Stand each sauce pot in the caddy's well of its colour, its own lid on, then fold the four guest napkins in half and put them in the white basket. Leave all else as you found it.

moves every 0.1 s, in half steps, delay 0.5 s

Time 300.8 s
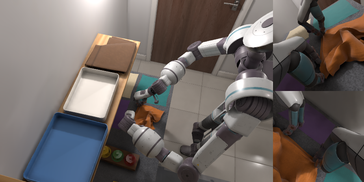C554 R521870488499600500401499516000t520549653i530560654m506559653e624810571 L505871448500600502500502400030t522465653i530411655m506418654e586817351

L507478495500472500500
L507482495500472500500
L507484495500470500500
L509488493500470502500
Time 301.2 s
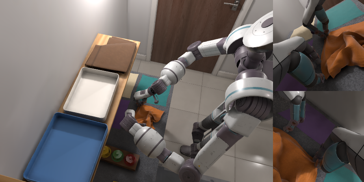C554 R520870488499600500401499516000t520549653i530560654m506559653e624810571 L505866447500600502509502400032t522466653i530411655m506417655e589817349

L509488491500470502500
L509490493502470500500
L507492493500470500500
L507496493500472500500
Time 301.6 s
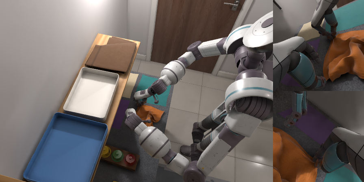C554 R520870488499600500401499516000t520549653i530560654m506559653e624810571 L507861446500600501529501404046t521475653i530409655m506409655e594819347

L507496493500472500500
L509498493500474500500
L507500493500478502500
L505500494500484502500
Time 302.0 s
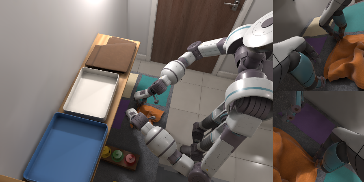C554 R521870488499600500401499516000t520549653i530560654m506559653e624810571 L508859445499600502550502414046t521475653i530409655m506409655e602822346

L502500498498490500500
hold
hold
L500500500500500500500
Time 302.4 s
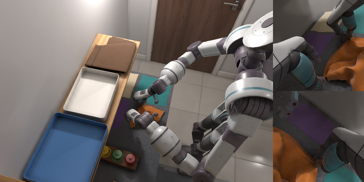C554 R520870488499600500401499516000t520549653i530560654m506559653e624810571 L510858443499600502567502426046t521475653i530409655m506409655e609826348

hold
Lt500497500i500503500m500502500
R500502500500498500500 L500500500500498500500t500494500i500506500m500505500
R500502500500496500500 L500502500500494500500i500506500m500505500
